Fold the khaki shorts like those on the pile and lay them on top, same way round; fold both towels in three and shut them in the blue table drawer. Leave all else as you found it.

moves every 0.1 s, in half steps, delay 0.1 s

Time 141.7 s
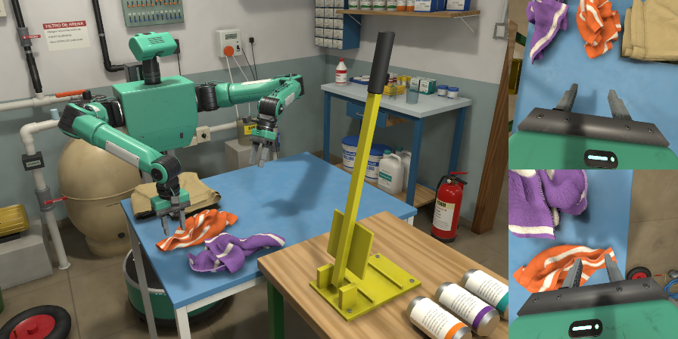C524 R428673526500600500417500445043e349590570 L491648593471589466453517586060e534601701

R478512502503498493500
R476514503505496493506
R476518503506496491500
R478520502508496490504
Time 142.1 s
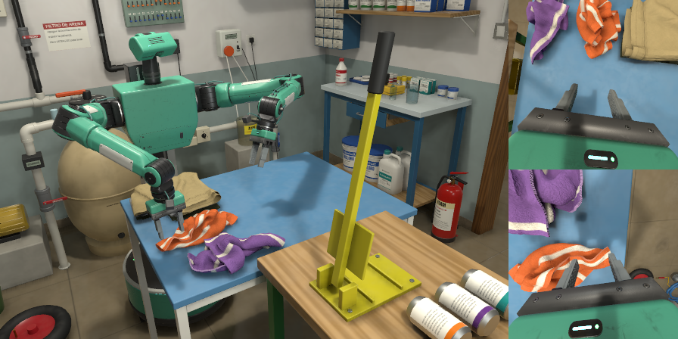C524 R424675526504600503418505443058e343591568 L491648593471589466453518586060e534601701

R482524502508496490500
R490528502504496491500
R496530501
R498528502
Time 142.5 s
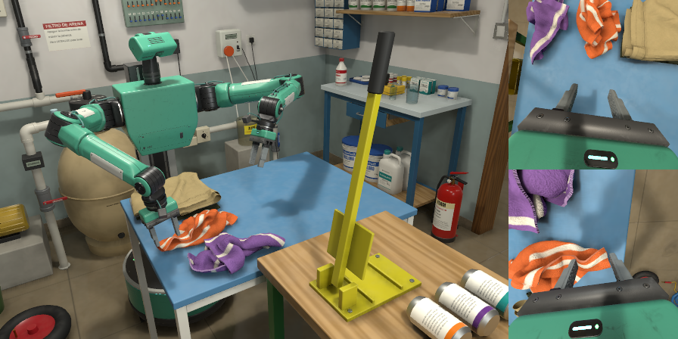C524 R421681526511599508420514441062e337597566 L491648593471589466453517586060e534601701

R498522502
R498514502500500500500
R498508502
hold
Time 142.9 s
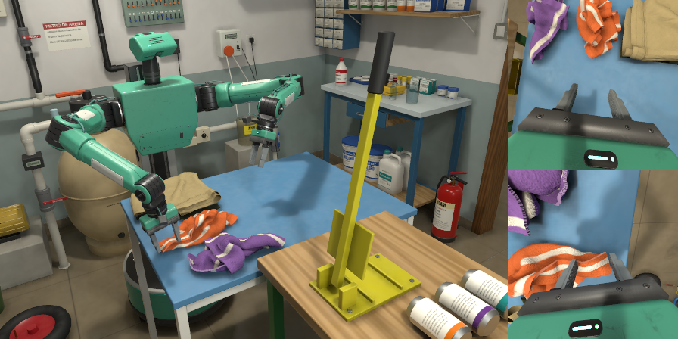C524 R421686526511599508421514441062e338599566 L491648593471589466453517586060e534601701

hold
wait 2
R498496502500500500494
R500496502500500500490
R501498504500500500493
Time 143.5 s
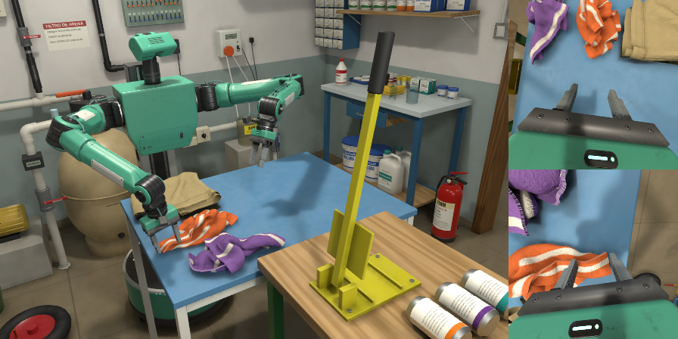C524 R421686526511599508421514441056e338599566 L491648593471589466453518586060e534601701

R503498504500500500490
R503498504
R503496505500500500493
hold
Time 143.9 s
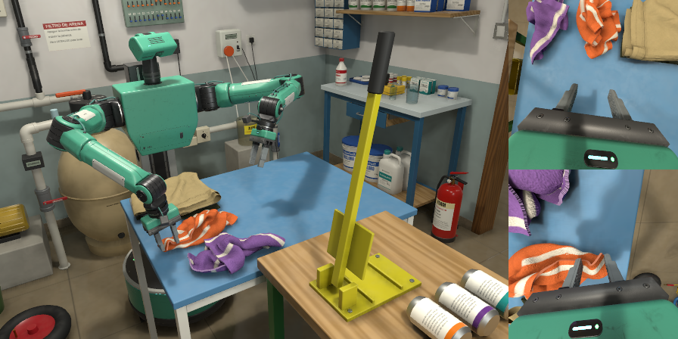C524 R422686527511599508421514441036e339599566 L491648593471589466453518586060e534601701

R501496504500500500493
R501498504
R503498505500500500493
R503498505
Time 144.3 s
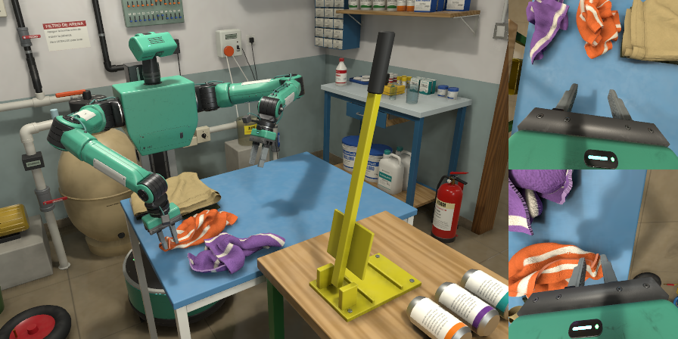C524 R422686527511599508421514441028e339599566 L491648593471589466453518586060e534601701

R503496504500500498493
R501496504
R501498504500500500494
R503498505
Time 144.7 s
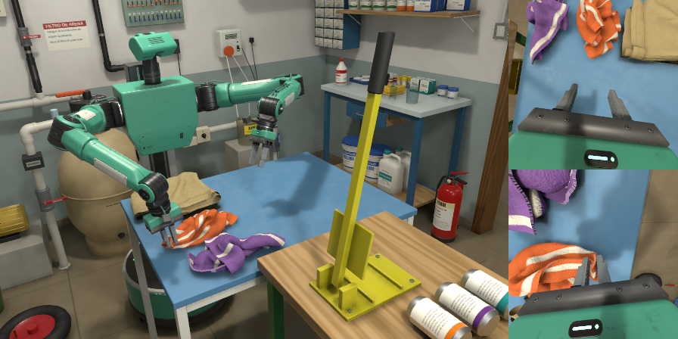C524 R423685528512599508421514441015e339599566 L491648593471589466453518586060e534601701

R503498505500500500495
R503498505500500500495
hold
R501498504
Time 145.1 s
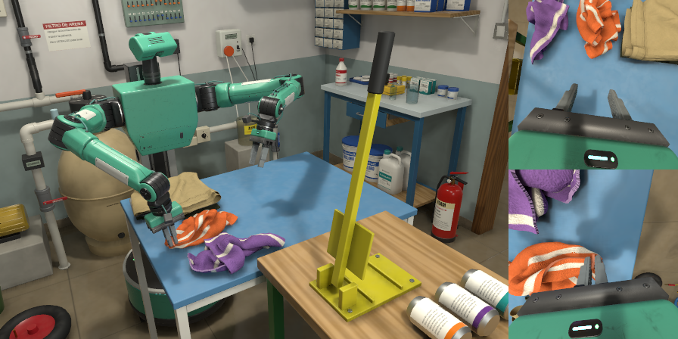C524 R424685529511599508421514441007e340599566 L491648593471589466453518586060e534601701

hold
hold
hold
hold
R507482503496502499500
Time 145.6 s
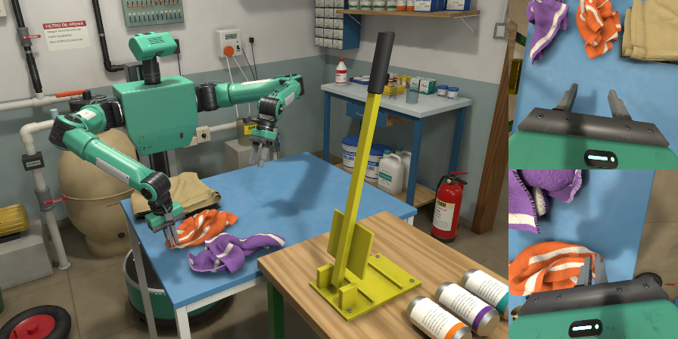C524 R425685529511599508421514441007e340599567 L491648593471589466453518586060e534601701

R513464502493502497500
R521444504489502496500
R526432505487504495500
R530428508487504495500
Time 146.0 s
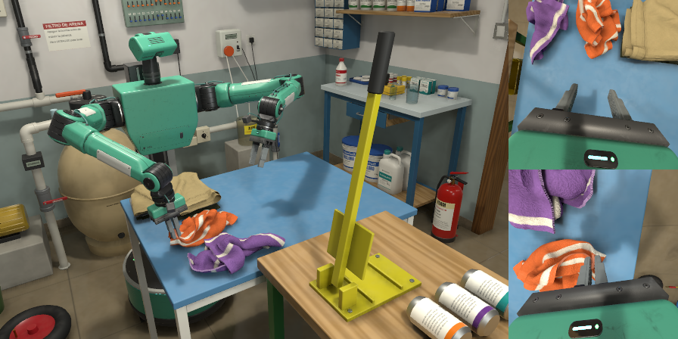C524 R428677529513599502420512441007e340594567 L491648593471589466453517586060e534601701

R530428508489504494500
R531430510487504495500
R533430510484504493500
R533430512486502493500
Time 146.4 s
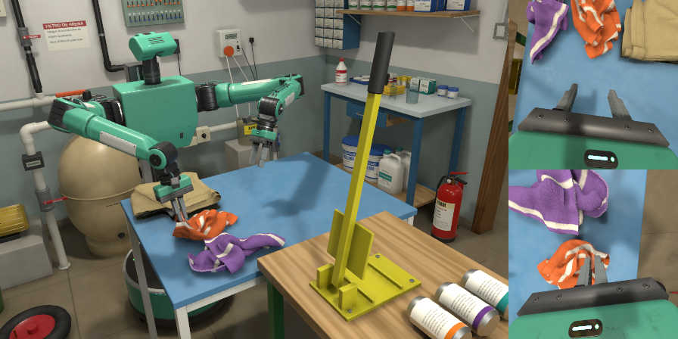C524 R436660531518598490419510443007e341582571 L491648593471589466453517586060e534601701

R533430514487502495500e522460518
R536430515487504495500e525458521
R536430515487504495500e522462520
R533430514487504495500e520466518
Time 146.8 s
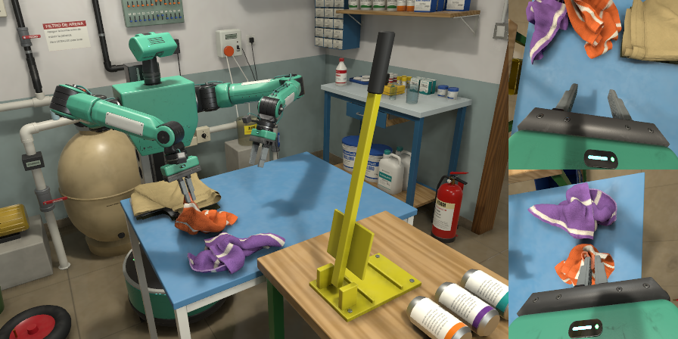C524 R444646534522596481418508444007e345573575 L491648593471589466453517586060e534601701

R529430512487504495500e519466521
R527428513485504495500e519464523
R525428513485504495500e519464525
R523426514485504495500e518462527
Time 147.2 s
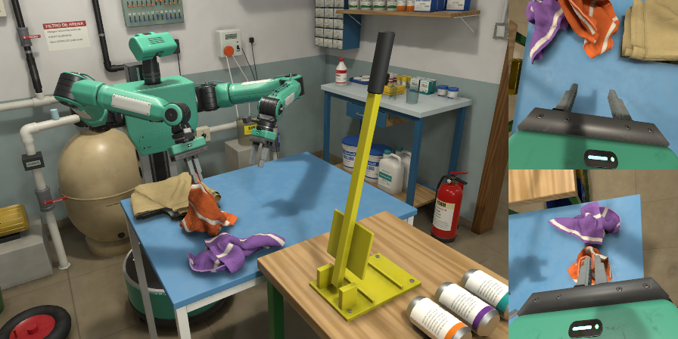C524 R450633536525593471417505445007e347567579 L491648593471589466453517586060e534601701

R521426512483504495500
R519424512483506495500
R517428515485506497500
R513442512487504497500
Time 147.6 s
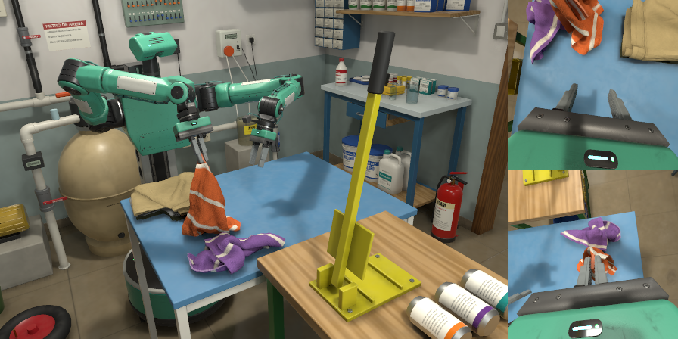C524 R455615539527587458415501448007e350556586 L491648593471589466453518586060e534601701

R507460507491502498500
R500478502496502499500
hold
R496498501
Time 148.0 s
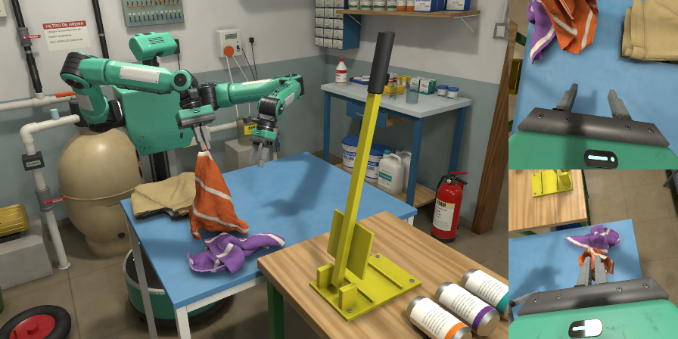C524 R457610540527585455414500449007e351553589 L491648593471589466453517586060e534601701

hold
hold
hold
hold
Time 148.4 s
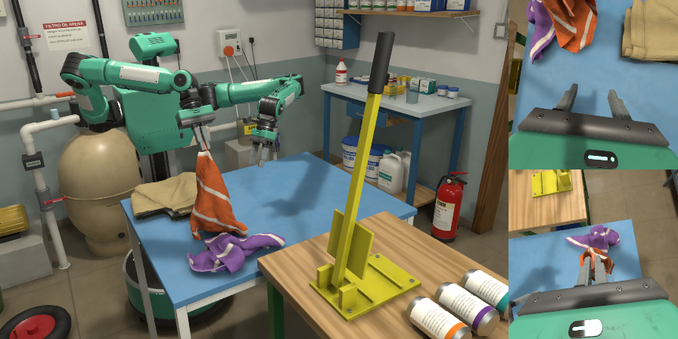C524 R457610540527585455414500449007e351553589 L491648593471589466453517586060e534601701

hold
R494498499
hold
R496498501
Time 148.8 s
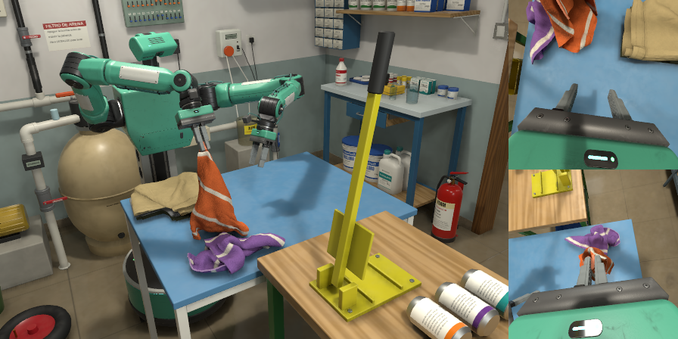C524 R456610540527585455414500449007e351553588 L491648593471589466453517586060e534601701

hold
hold
hold
hold
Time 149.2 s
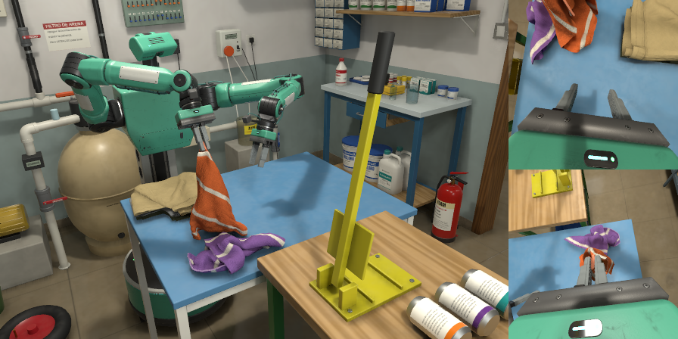C524 R457610540527585455414500449007e351553589 L491648593471589466453518586060e534601701

hold
hold
hold
hold
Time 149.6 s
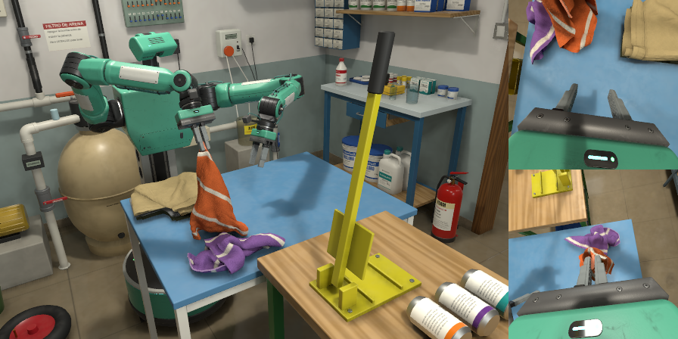C524 R457610540527585455414500449007e351553589 L491648593471589466453518586060e534601701

hold
hold
hold
hold
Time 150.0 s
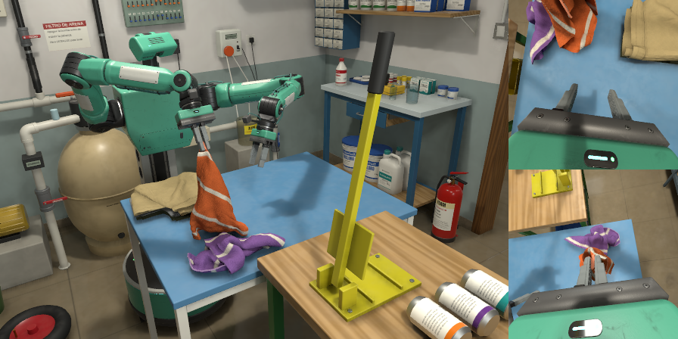C524 R457610540527585455414500449007e351553589 L491648593471589466453518586060e534601701

hold
R496494501 L496494501
R496488501e506494499 L496488501e499494496
R496480501e506484499 L496480501e499486496
R496472503e506476499 L498472502e499476496
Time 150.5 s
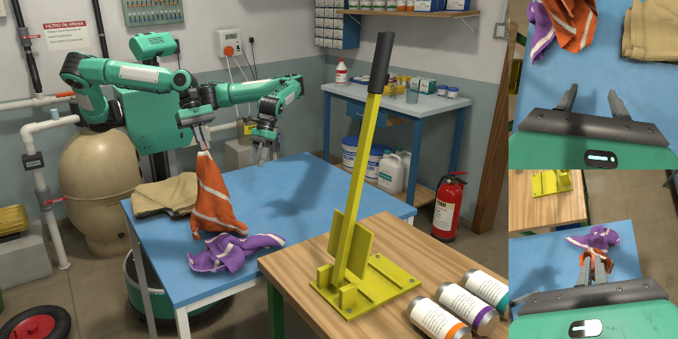C524 R457609540527585455414500449007e351552589 L491647593471589466453517586060e534600701

R496464503e506470499 L498466502e499468496
R496456501e506464499 L498458500e499462496
R496450501e506462499 L496450501e499458494
R496448501e506462499 L496446501e499458496
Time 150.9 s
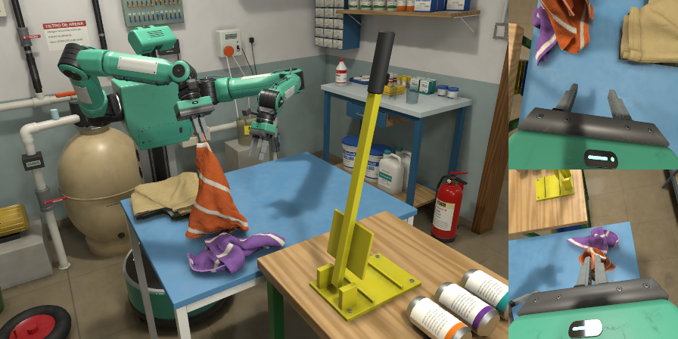C524 R457602540527585455414500449007e351545589 L491640593471589466453518586060e534593701

R496448503e506462499 L496448501e499458496
R496454503e505464497 L496454501e499460496
R496458501e505464497 L498458502e499460496
R496458501e505464497 L498458500e499460496
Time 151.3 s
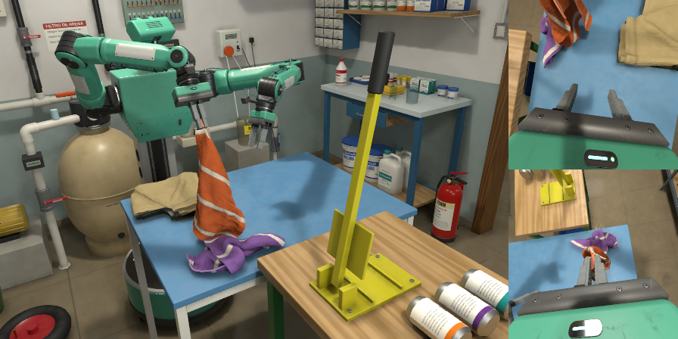C524 R457591540527585455414500449007e351536589 L491629593471589466453518586060e534584701

R498454500e506462499 L496456501e499460496
R496456501e505464497 L496456501e499460496
R496456501e505464497 L496456503e499460496
R496458501e505462497 L498456500e499460496
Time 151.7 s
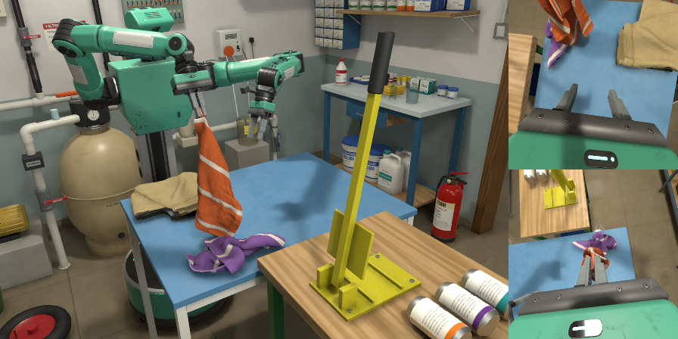C524 R457583540527585455414500449007e351527589 L491620593471589466453518586060e534575701

R496456503e506460499 L496456501e499458496
R496454503e506462499 L496454501e499458496
R496454501e505464497 L496454501e499460496
R496456501e505464497 L496458501e499460496
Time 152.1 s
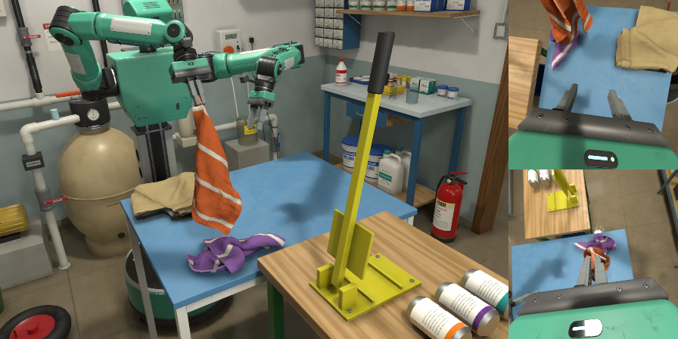C524 R457572540527585455414500449007e351515589 L491610593471589466453518586060e534563701

R496456501e505464497 L496458501e499460496
R496456501e506462499 L498456500e499460496
R496456501e506462499 L498454502e499460496
R496454503e505462497 L496454503e499458496
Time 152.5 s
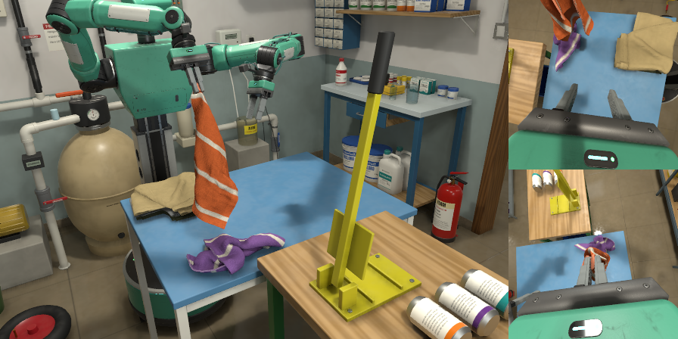C524 R457564540527585455414500449007e351508589 L491602593471589466453518586060e534557701

R496454503e505462497 L496454501e499458494
R496456501e505462497 L496456501e499458494
R496454501e505460497 L496454501e499456494
R496452501e505460497 L496452501e499456496
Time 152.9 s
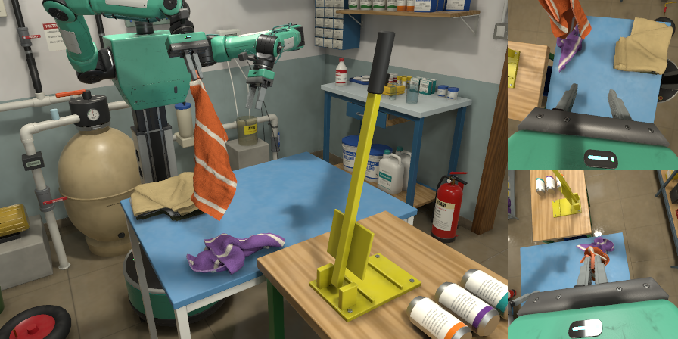C524 R457555540527585455414500449007e351499589 L491593593471589466453518586060e534547701

R496452501e506460499 L496452503e499456496
R496452501e506460499 L496452503e499458496
R495454503e506462499 L496454501e499458494
R495456503e505464497 L496456501e499460494
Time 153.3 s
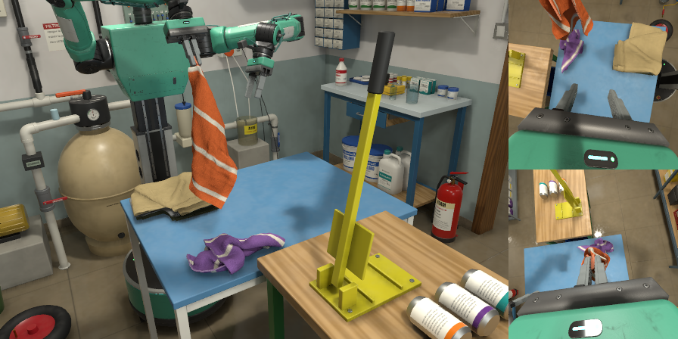C524 R457545540527585455414500449007e351489589 L491583593471589466453518586060e534538701

R496460501e505466497 L496460501e499462494
R496466501e507466496 L496466501e499464494
R496474501e507472494 L498474500e499470494
R496482501e505486495 L496482501e499482496
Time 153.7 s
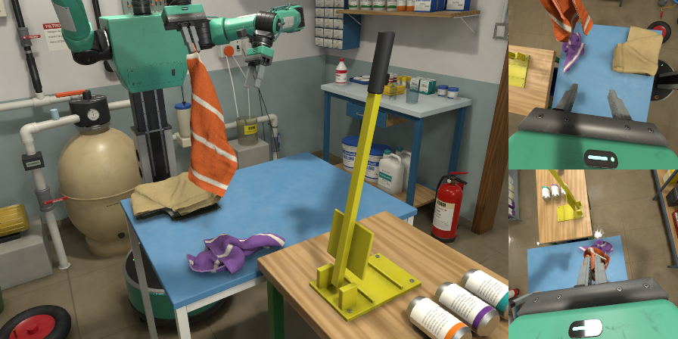C524 R457537540527585455414500449007e351480589 L491575593471589466453518586060e534529701

Re505498497 L496490501e499492496
hold
hold
hold
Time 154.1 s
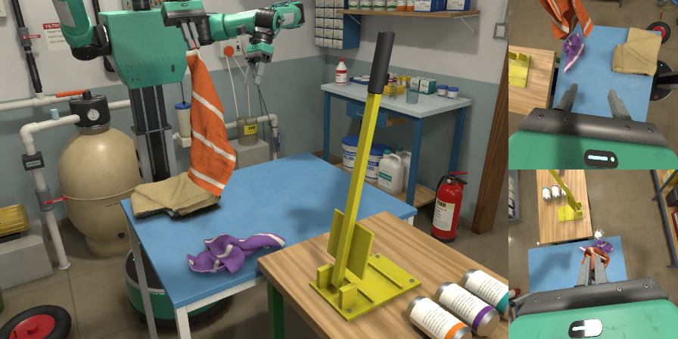C524 R457535540527585455414500449007e351478589 L491573593471589466453518586060e534526701

hold
hold
hold
hold
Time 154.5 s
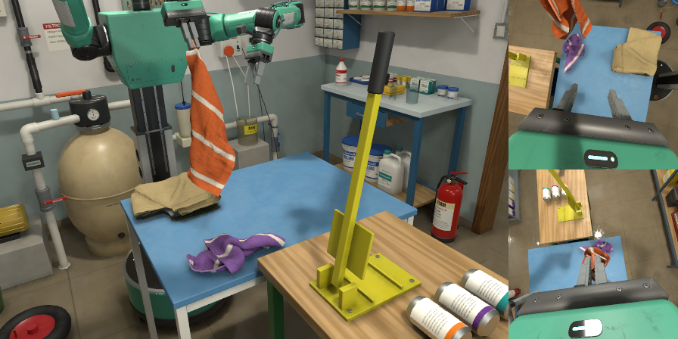C524 R457535540527585455414500449007e351478589 L491573593471589466453518586060e534526701

hold
hold
hold
hold
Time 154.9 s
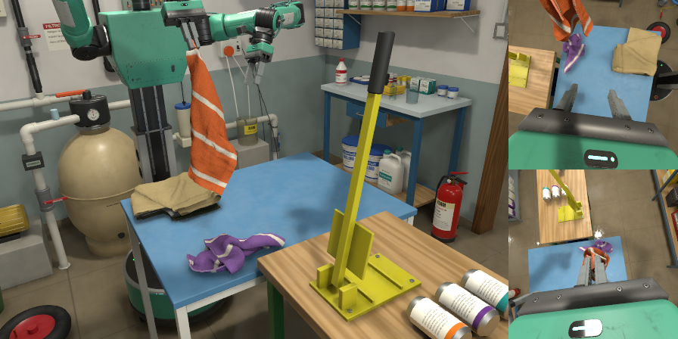C524 R457535540527585455414500449007e351478589 L491573593471589466453518586060e534526701

B500501500
B499507500
B497516500
B495527500
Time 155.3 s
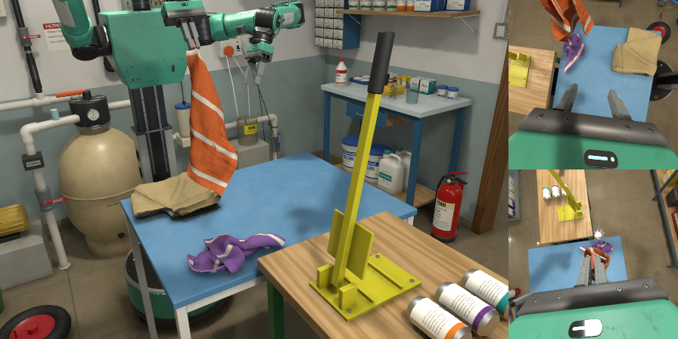C524 R457535540527585455414500449007e352478589 L491573593471589466453518586060e535526702

B494536501
L508498511 B493545501
B492552501
B490558500
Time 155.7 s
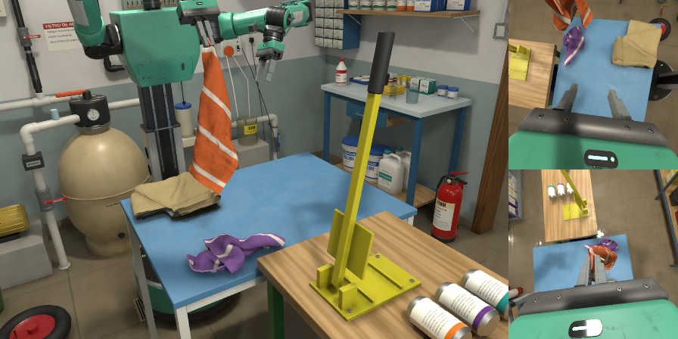C524 R469535550527585455414500449007e363478598 L503572603471590466452518586060e547526712

B490561500
B489563501
B489565501
B489563501
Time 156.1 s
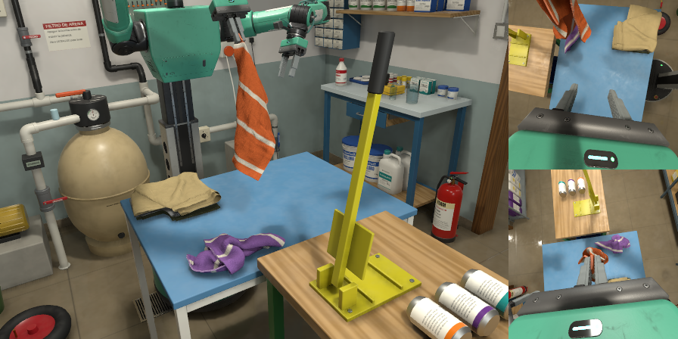C524 R490535566527585455414500449007e384478614 L524573619471589466452517586060e568526728

B490560501
B491555501
B492550501
L491498498500500500500 B493541501
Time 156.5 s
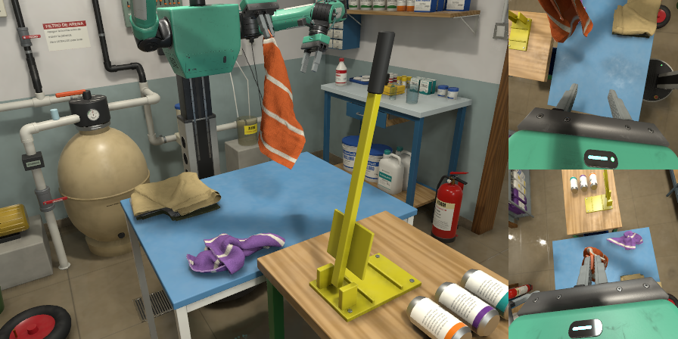C524 R512535583527585455414500449007e405478631 L546573636471589466452518586060e588526744

B495532500
B496523500
B498514500
hold
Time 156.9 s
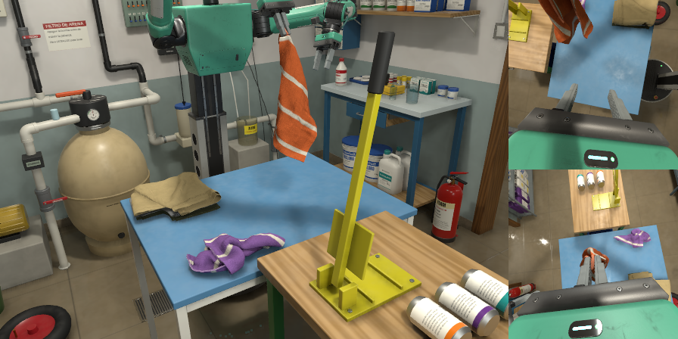C524 R524535592527585455414500449007e417478640 L557573645471589465452517586060e600526753

hold
hold
L498498502
hold
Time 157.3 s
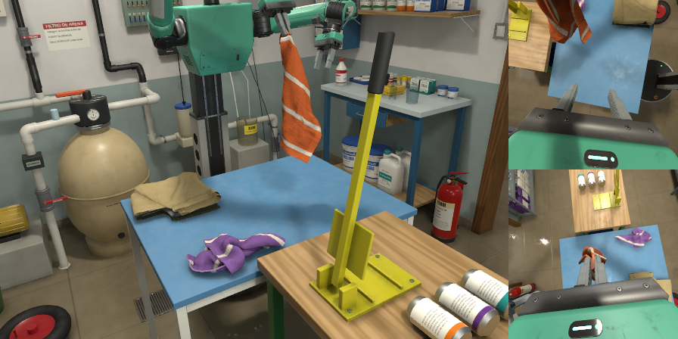C524 R524535592527585455414500449007e418478640 L557573645471589466452517586060e601526754

hold
hold
hold
hold
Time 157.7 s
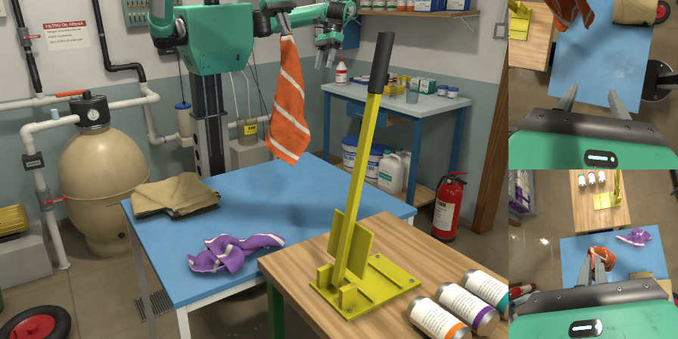C524 R525535593527585455414500448007e418478641 L558573646471589465452517586060e601526755

hold
R496498503
hold
hold
